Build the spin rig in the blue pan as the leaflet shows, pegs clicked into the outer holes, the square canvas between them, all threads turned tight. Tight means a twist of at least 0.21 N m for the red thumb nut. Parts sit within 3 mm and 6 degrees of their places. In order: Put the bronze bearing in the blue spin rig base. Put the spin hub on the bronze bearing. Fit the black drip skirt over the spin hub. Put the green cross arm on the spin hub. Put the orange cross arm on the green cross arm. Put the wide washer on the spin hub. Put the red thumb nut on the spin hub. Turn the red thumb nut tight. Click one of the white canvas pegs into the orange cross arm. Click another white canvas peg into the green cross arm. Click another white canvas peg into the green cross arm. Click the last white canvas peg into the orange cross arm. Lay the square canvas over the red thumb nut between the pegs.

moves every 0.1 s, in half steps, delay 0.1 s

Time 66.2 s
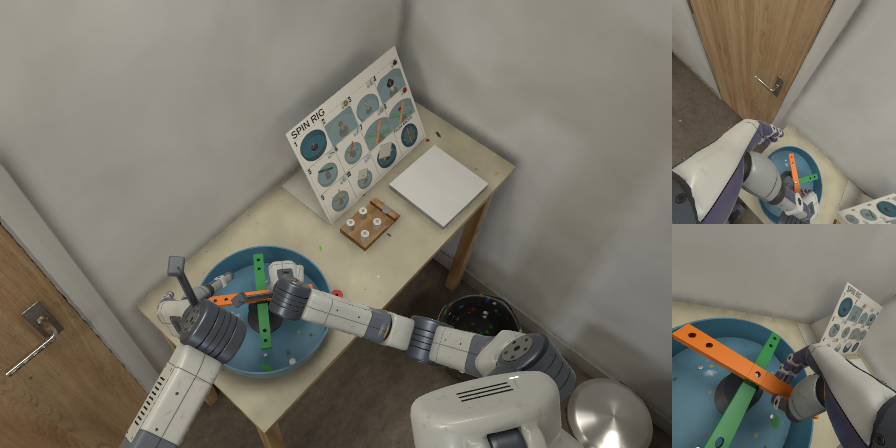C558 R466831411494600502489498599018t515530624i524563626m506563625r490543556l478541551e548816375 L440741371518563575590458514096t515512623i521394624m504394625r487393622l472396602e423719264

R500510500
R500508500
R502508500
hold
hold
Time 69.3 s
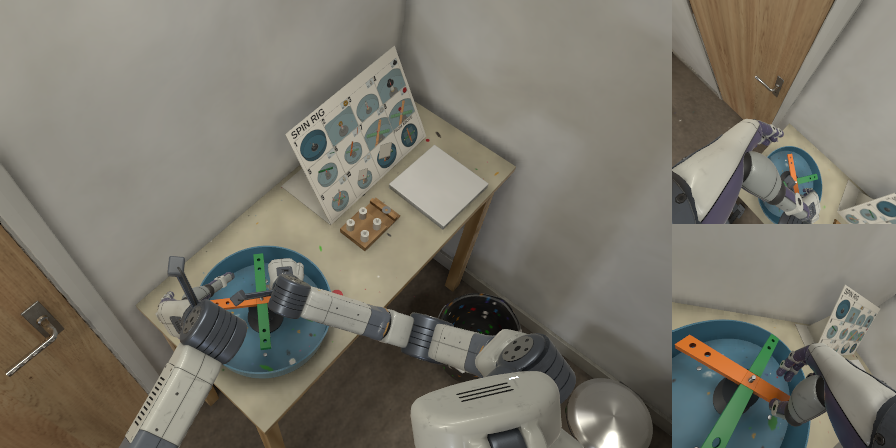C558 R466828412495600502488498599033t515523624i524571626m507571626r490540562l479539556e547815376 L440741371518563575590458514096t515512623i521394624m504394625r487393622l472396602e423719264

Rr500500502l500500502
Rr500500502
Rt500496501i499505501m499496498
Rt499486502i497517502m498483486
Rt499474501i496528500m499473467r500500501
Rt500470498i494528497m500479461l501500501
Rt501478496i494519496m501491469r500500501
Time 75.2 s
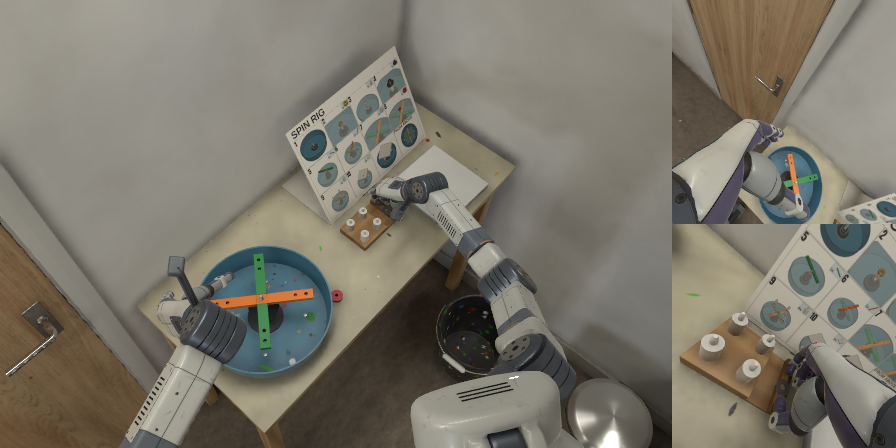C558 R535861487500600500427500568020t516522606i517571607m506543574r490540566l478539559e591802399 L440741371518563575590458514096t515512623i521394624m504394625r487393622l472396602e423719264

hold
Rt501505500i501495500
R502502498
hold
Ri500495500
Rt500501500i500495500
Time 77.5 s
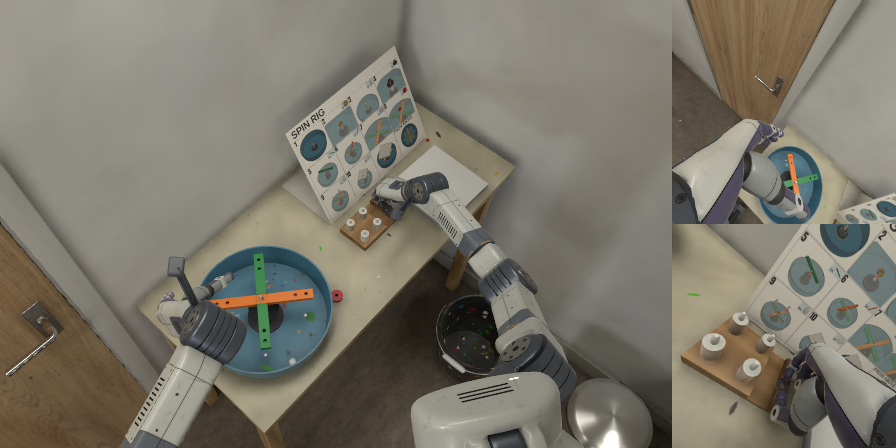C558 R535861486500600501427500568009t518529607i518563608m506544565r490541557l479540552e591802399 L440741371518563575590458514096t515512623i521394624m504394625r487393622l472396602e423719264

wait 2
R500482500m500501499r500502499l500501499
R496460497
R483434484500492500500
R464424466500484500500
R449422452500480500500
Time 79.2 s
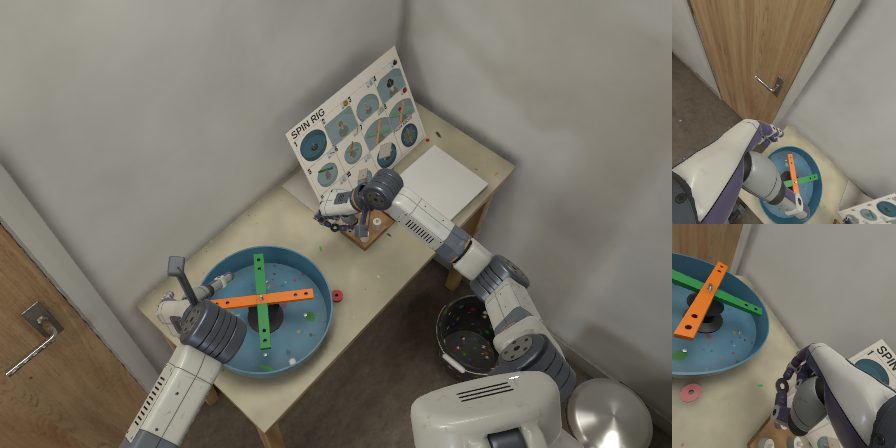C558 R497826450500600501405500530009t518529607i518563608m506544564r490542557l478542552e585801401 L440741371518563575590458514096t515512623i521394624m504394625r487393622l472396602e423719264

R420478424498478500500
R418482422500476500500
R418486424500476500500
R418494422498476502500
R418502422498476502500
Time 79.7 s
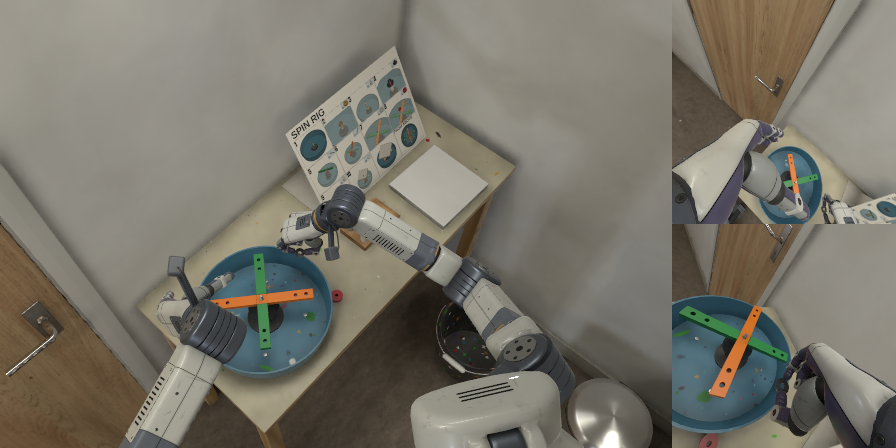C558 R476820430501600501400500509009t518529607i518563608m506544567r490542560l478541554e570801400 L440741371518563575590458514096t515512623i521394624m504394625r487393622l472396602e423719264

R421514426500476500500
R426526431500478500500
R449544450500486500500
R469552471
R486544489500498502500t499502499m500500501r500499501l500499501
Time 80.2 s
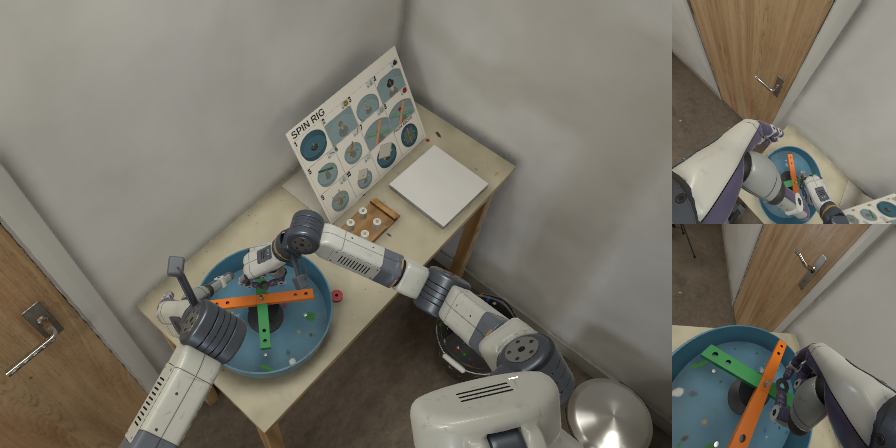C558 R457825412501600500401501490009t518529607i518563608m506544567r490542560l478541554e555802395 L439741371518563575590458514096t515512623i521394624m504394625r487393622l472396602e423719264

R497526495500498502500
hold
R500502500l501500500
hold
hold
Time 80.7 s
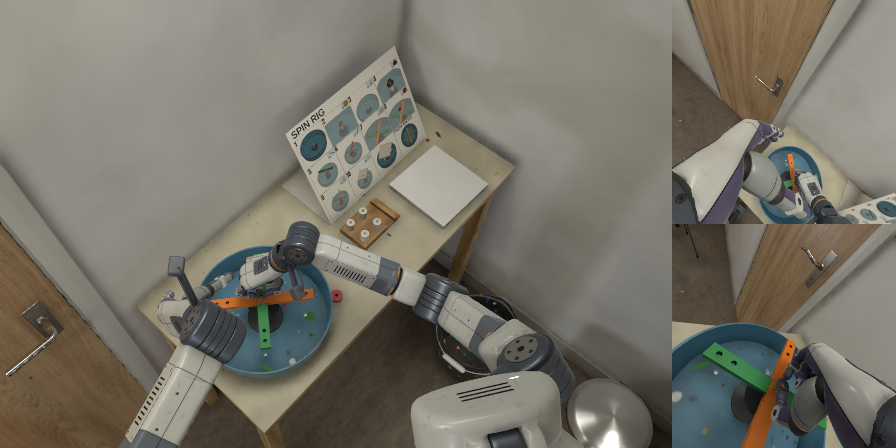C558 R455832410500600500401500489009t517529607i518563608m506544568r490541560l479540555e554804393 L440741371518563575590458514096t515512623i521394624m504394625r487393622l472396602e423719264

hold
R500502502
R499506504498500502500
R498508502
R500510500
R500510500
R500510500
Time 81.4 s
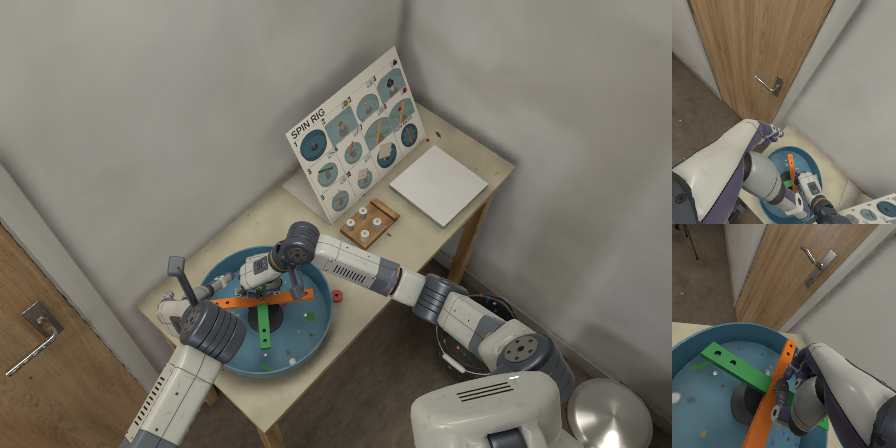C558 R455833411499600499401499489009t517529607i518563608m506544568r490541560l479540555e554805393 L440741371518563575590458514096t515512623i521394624m504394625r487393622l472396602e423719264

R500510500
R500510500
R500510500
R500510500
R500510500
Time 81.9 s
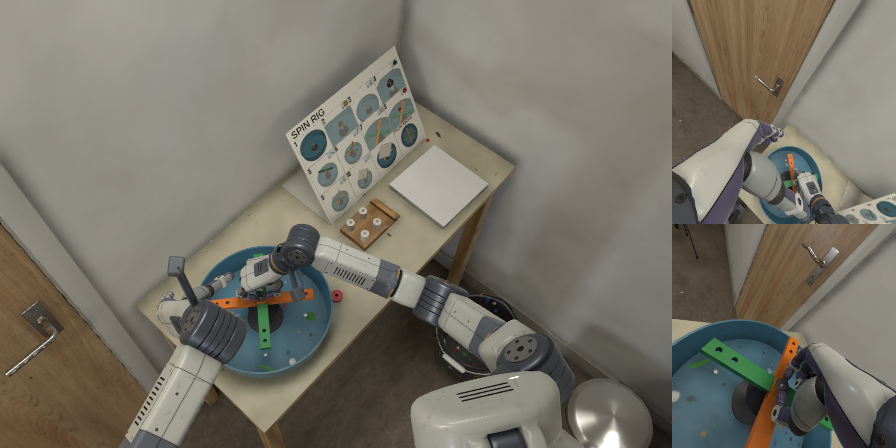C558 R455836411499600499401499489009t517529607i518563608m506544568r490541560l479540555e555805392 L440741371518563575590458514096t515512623i521394624m504394625r487393622l472396602e423719264

R500508500
hold
R500502500
hold
hold
Rt500501499i500498499
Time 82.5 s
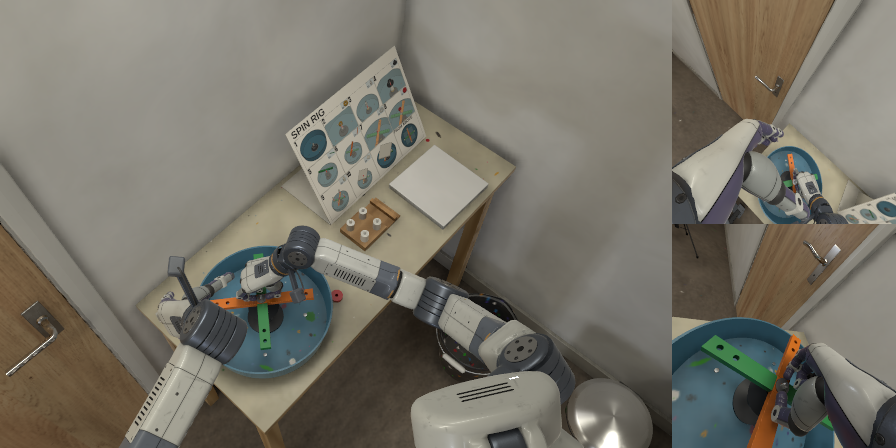C558 R455837411499600499401499489009t517529607i518563608m506544568r490541560l479540555e555806392 L440741371518563575590458514096t515512623i521394624m504394625r487393622l472396602e423719264

R500500500t500500501i500499500
Rt500498500i500502500
R500496500t500495502i500505500
R500484500t499489501i499512500m500500502r500500501l500500501
R500468500t499491499m500500504r500500502l500500502
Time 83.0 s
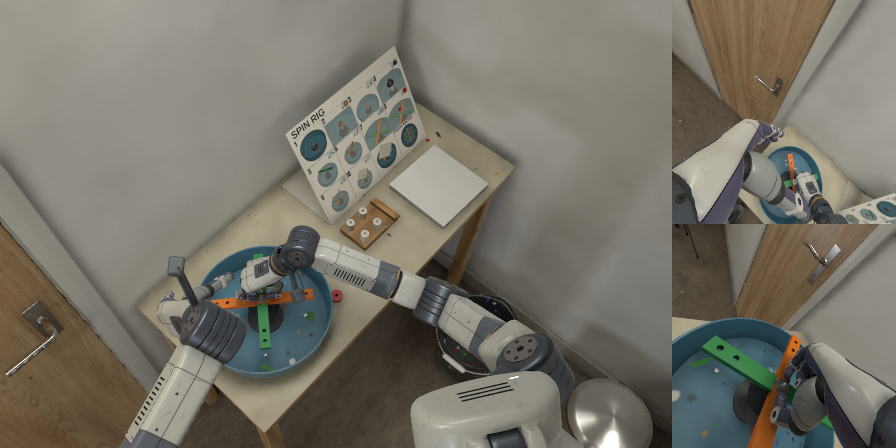C558 R455837411500600499401499489014t517526608i518566608m506544568r490541561l479540555e555806392 L440741371518563575590458514096t515512623i521394624m504394625r487393622l472396602e423719264

R500462500i499507499m500500504r500500503l500500503
R500466500t500499498i499502499m500500504l500500502
R500480502r500500502l500500502
Rr500500502
R500500500
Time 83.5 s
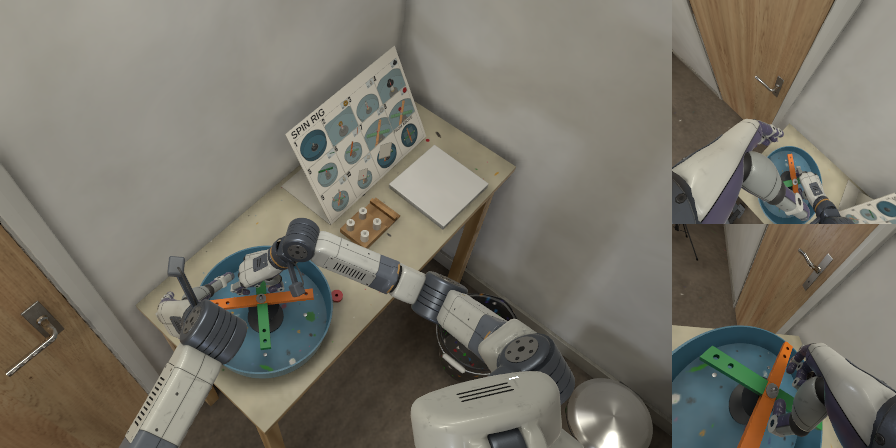C558 R455830411499600499401499489025t516519606i516575607m506543574r490541564l478540558e554804394 L440741371518563575590458514096t515512623i521394624m504394625r487393622l472396602e423719264

Rl500499501
Rr500499501
Rt500499504i499503506
Rt503491513i498513515
Rt501480517i499524516
Rt497472512i500526509l501500500
Rt497478505i501516502
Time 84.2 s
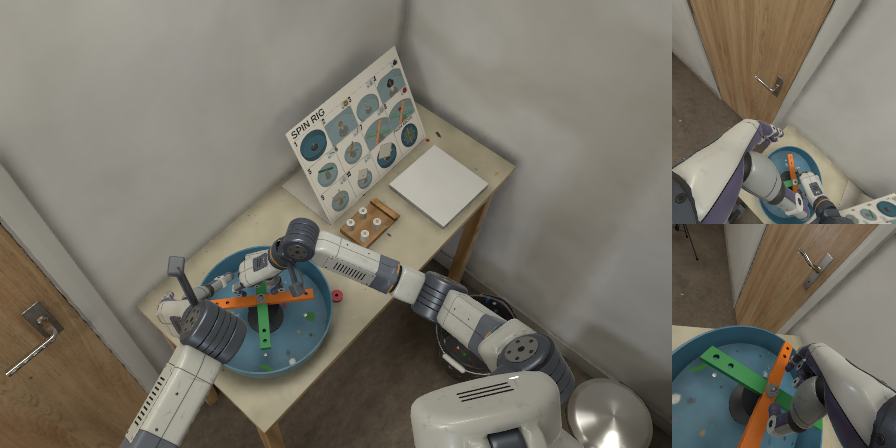C558 R455830411499600499401499489041t518511619i514589622m506543574r490540566l478539559e554804394 L440741371518563575590458514096t515512623i521394624m504394625r487393622l472396602e423719264

Rt499488500i501506499
Rt500495499
hold
Ri500501500
hold
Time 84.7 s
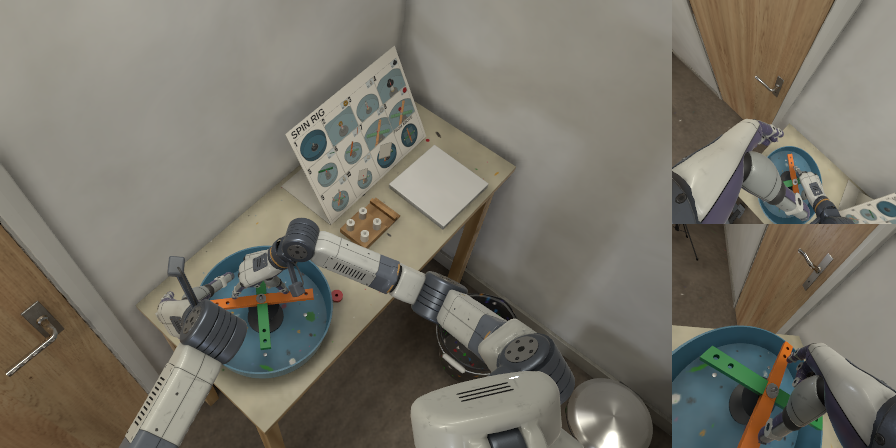C558 R455830411499600499401499489072t515488623i515605624m506543574r490540566l479539559e554804394 L440741371518563575590458514096t515512623i521394624m504394625r487393622l472396602e423719264

hold
R520482502496508501500t500507501i500496501
R540466504491518502500t500517502i500488502
R560462508487526505500t500516501
R571466511482530507500t500513500i500486500
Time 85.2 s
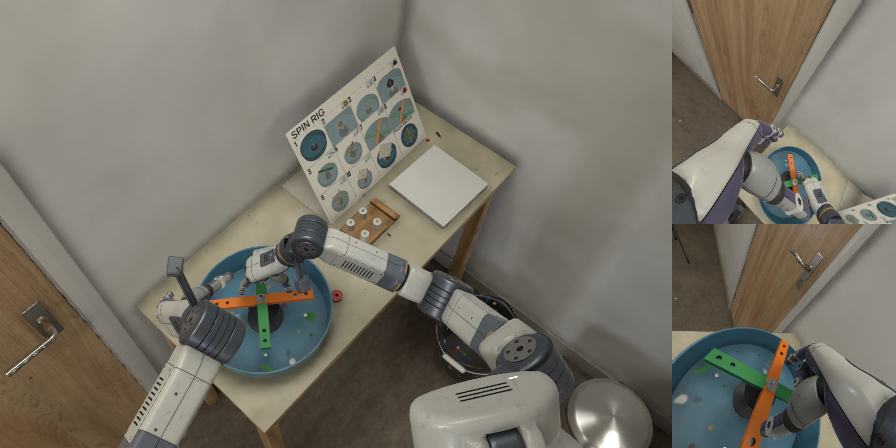C558 R460825411498600495400498497057t515498625i515598625m506543574r490540566l479539559e558804394 L439741371518563575590458514096t515512623i521394624m504394625r487393622l472396602e423719264

R577478512482532508500t500511500i500489500
R579490514482534508500t500512500i500489500
R581504515480532506500t500508500i500489500
R581512515480532506500i500495500e579526474
R579520514482532507500t500502500i500495500e577526465
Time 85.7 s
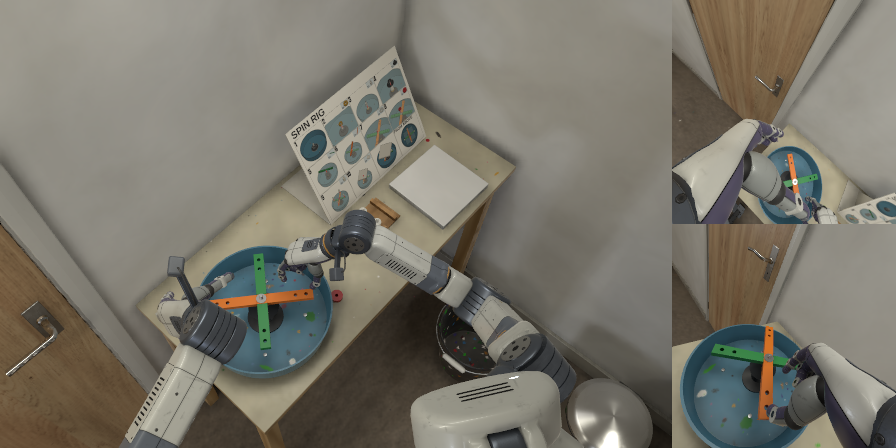C558 R481822414487597481404493527032t515515624i515580625m506543574r490540566l479539559e578810393 L440741371518563575590458514096t515512623i521394624m504394625r487393622l472396602e423719264

R574528516482532507500
R572534517482532507500t500506499i500492499m500500497r500500498l500501498
R568542516482532507500t500501500i500498500m500500501r499500500l500501500
R564552516482534507500i500501500m500500501r500500501l500500501
R558558514482534507500r500500501
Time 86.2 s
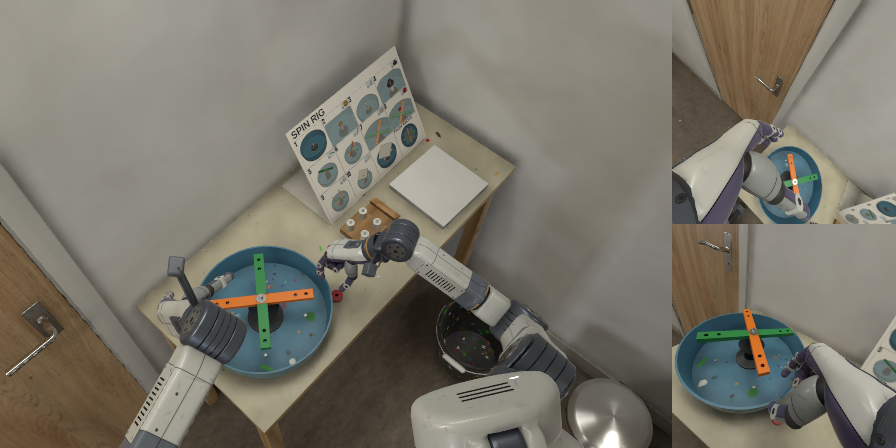C558 R499830418473592472417493556025t515518624i515574625m506543573r490540565l479540559e597816382 L440741371518563575590458514096t515512623i521394624m504394625r487393622l472396602e423719264

R544564513482532507500
R530572514482532507500
R506572509484530507500
R487562505487524505500
R481542502493514503500
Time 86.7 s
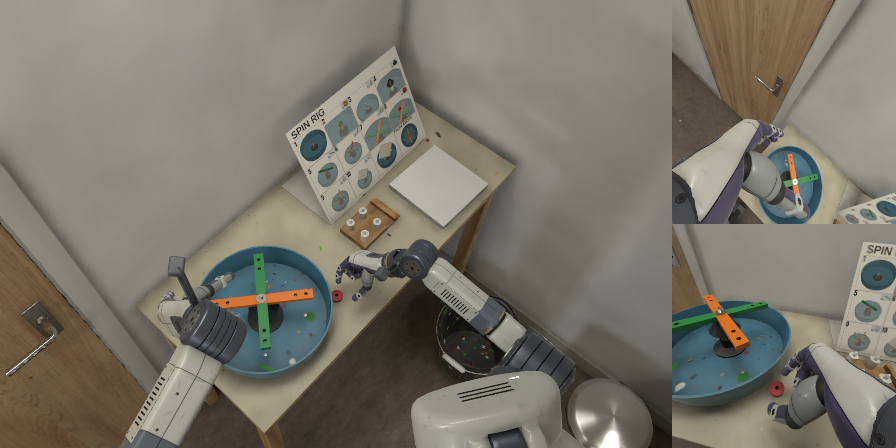C558 R506847421459585467437499578028t515517624i515577625m506543574r490540566l479539560e605822368 L440741371518563575590458514096t515512623i521394624m504394625r487393622l472396602e423719264

R485522501
hold
R498502500500500500500
hold
hold
R488518508
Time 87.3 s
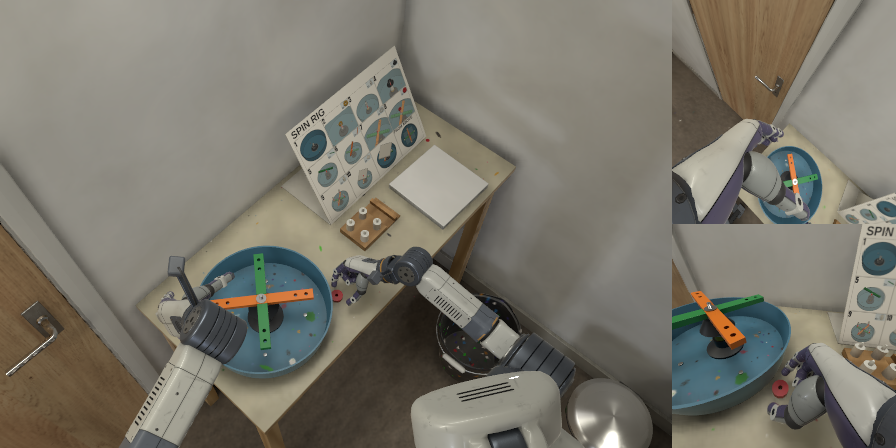C558 R504852421457584467440500580028t515517624i515577625m506543574r490540566l479539560e602824365 L440741371518563575590458514096t515512623i521394624m504394625r487393622l472396602e423719264

R480536516t500506500i500495500
R483544513
R492538507i500495500
R498524502t500505500i500495500
R500508500502500500500t500504500i500495500
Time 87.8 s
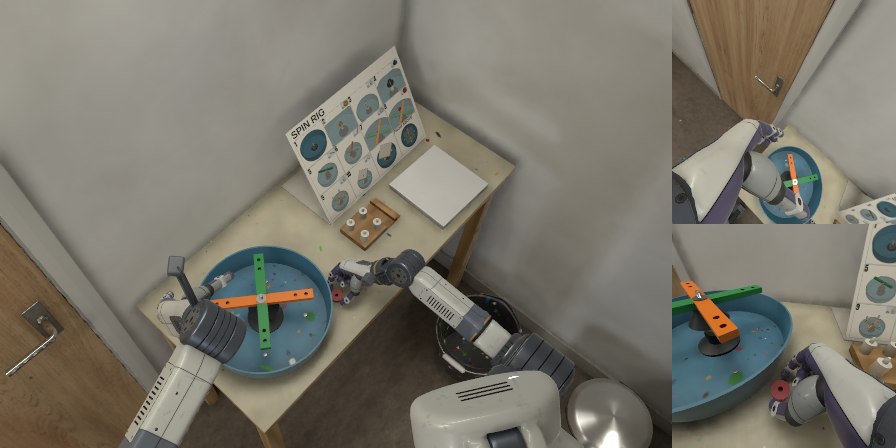C558 R501860423457584467440501580021t515522624i515572625m506543574r490540566l479539560e598825365 L439741371518563575590458514096t515512623i521394624m504394625r487393622l472396602e423719264

Rt500504500i500495500
Rt500505500i499500500
Rt500505499i500495499l500500499
Rt500510497i501490497m500500497r500500497l500500497
Rt501513496i502484496l501500497
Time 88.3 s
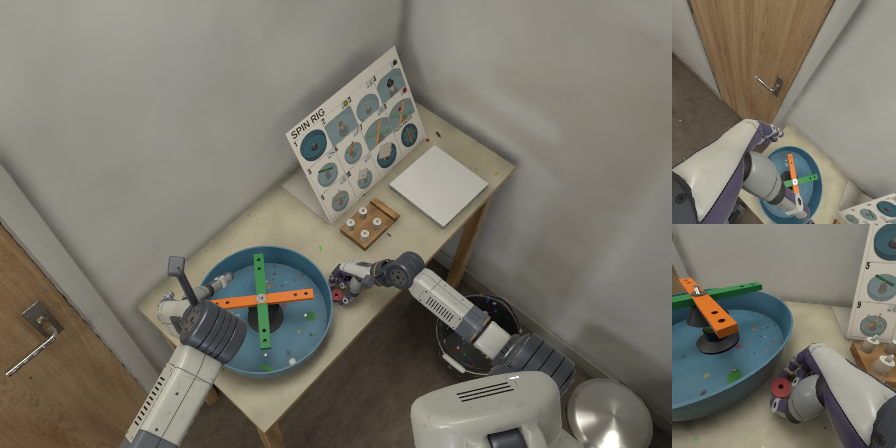C558 R501861423457584468440500580015t515526625i515570626m506543574r490540566l479539560e598825365 L440741371518563575590458514096t515512623i521394624m504394625r487393622l472396602e423719264

Rm500500497r500500497
R502496500t501513497m500500497r500500497l501501497 Lt500496501i500505501m500505500r500505500l500503502
R504480501m500500497
R506462501m500500497r500500497 Li500507501m500505500r500505500l500503502
R508452502m500500497r500500497l500500498 Lt500493500i500506500m500505500r500505500l500504502
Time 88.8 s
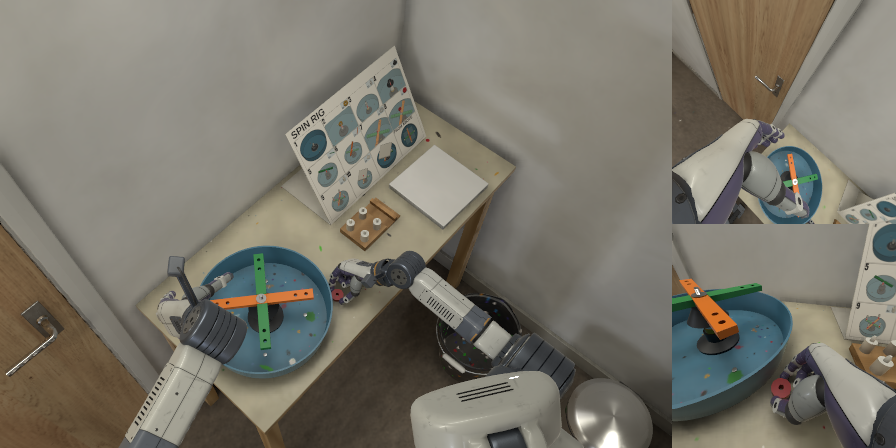C558 R501859423457584468440500580014t515526624i515567625m507544569r490540561l479540555e598825365 L440741371518563575590458514096t515509624i521399625m504397625r488397622l472398603e423719264

R510450502 Lt500494500i500505500m500505500r500505500
R508450502m500500497r500501497l500500498e504494509 Lt500495500i500504500m500505500r500505500l500503502
R507446504e501494513 Lt500495500i500505500m500505500r500505500
R502440502m500500497l500501498 Lt500494500i500505500m500505500r500505500l500502501
R490436498 Lt500494500i500504500m500505500r500505500l501505502
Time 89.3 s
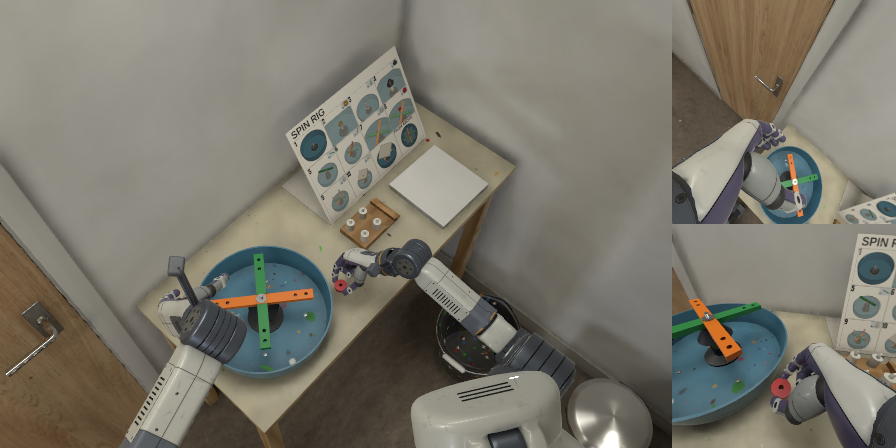C558 R503846424457584468440500580014t515526624i515567625m507544565r490541558l479540552e600823368 L440741371518563575590458514081t515501624i521407626m504405625r488404622l472403606e423719264

R464430488m500501498r499501499 Lt500494500i500505500m500505500r500505500l500505502
R435426480 Lt500494500i500505500m500505500r500505500
R414436474 Lt500495500i500505500m500505500r500505500l500505501
R404448472m500501500r500502499l500501500 Lt500495500i500505500m500505500r500505500l500507501
R400458471 Lt500495500i500505500m500505500r500505500l500506501
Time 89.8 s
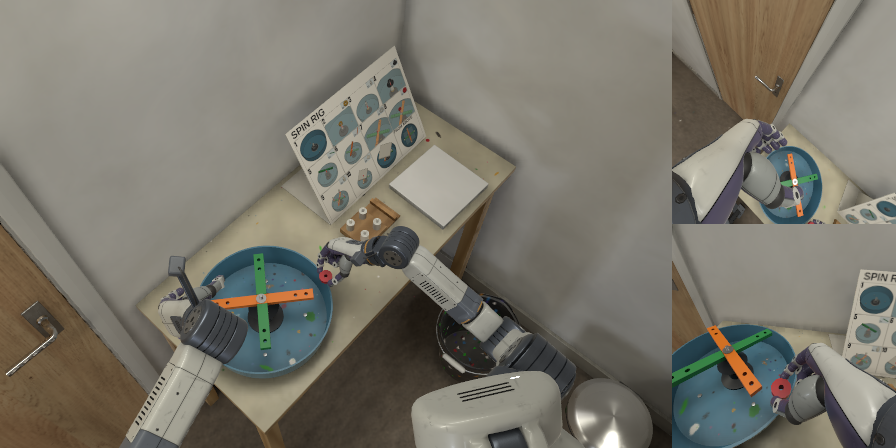C558 R491828421457584468440500580015t515526624i515567625m507545563r490542556l478541551e590822375 L440741371518563575590458514064t515492624i521414625m504412625r488412622l472409609e423719264

R396466470 Lt500495500i500505500m500505500r500505500l500506500
R394480470 Lt500496500i500505500m500505500r500505500l500505500
R396492468 Lt500496500i500505500m500505500r500505500
R416514474 Lt500496500i500505500m500505500r500505500l500505500
R440530483 Lt500496500i500505500m500505500r500505500l500505500
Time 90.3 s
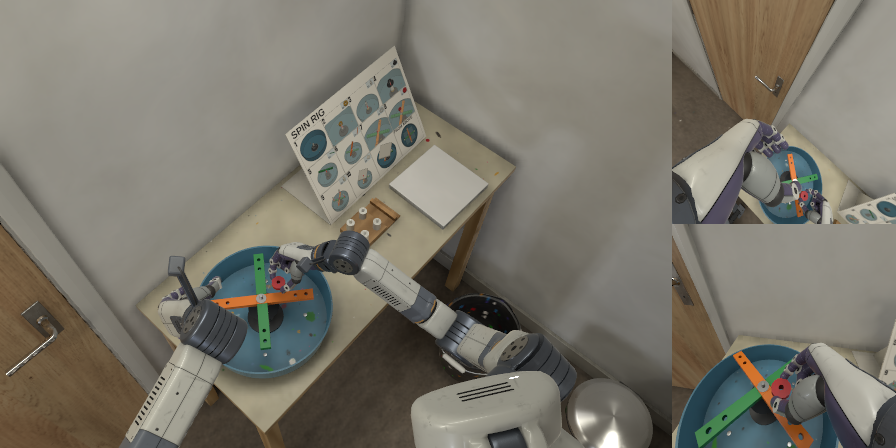C558 R464821413457584468440500580015t515526624i515567625m507545563r490543556l478542551e566820377 L440741371518563575590458514050t515486624i521422625m504420625r488420622l472419609e423719264

R471532492 Lt500496500i500505500m500505500r500505500l500505500
R492520498 Lt500496500i500505500m500505500r500505500l500505500
R502512500 Lt500496500i500505500m500505500r500505500l500505500
Lt500496500i500505500m500505500r500505500l500505500
Lt500496500i500505500m500505500r500505500l500505500
